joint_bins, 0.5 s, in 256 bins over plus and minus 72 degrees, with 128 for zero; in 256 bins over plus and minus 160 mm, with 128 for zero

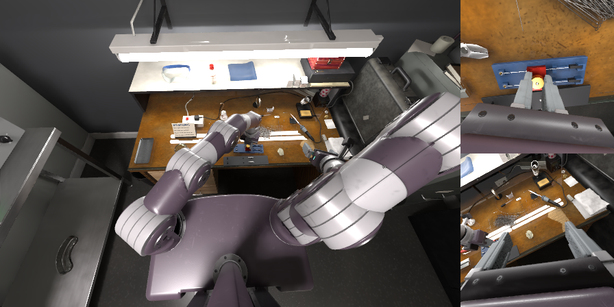R joints 57 -8 54 130 134 49 10, 325 -375 279, 77 -19 -61, -30 -95 -9, 94. L joints -36 84 9 37 0 50 -164, 501 -133 46, 0 0 -100, -35 -94 0, 21. Torso joints 768. Base. Camera 6 -5 875, 47 -2 -88, -5 -100 0

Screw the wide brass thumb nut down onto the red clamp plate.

128 128 128 128 128 128 128 255 128 127 128 129 128 128 158 91 128 128 128 128
